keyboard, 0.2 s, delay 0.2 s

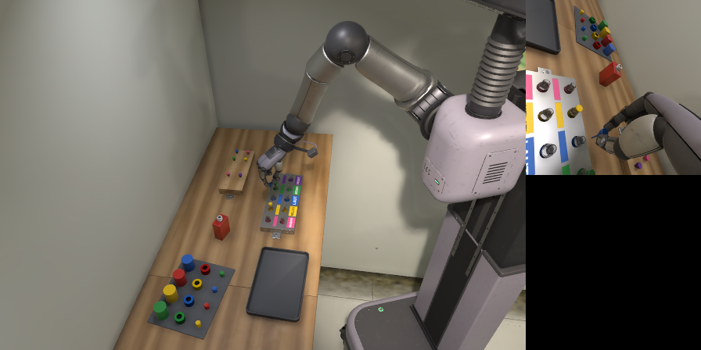R -26 806 884, -4 100 -2, -89 -4 -45, 2, tips 13 29 104, 13 49 105, 6 38 54, -8 35 49. Base. Camera 889, -4 66 75, 100 6 0

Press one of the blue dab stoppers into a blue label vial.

> x2
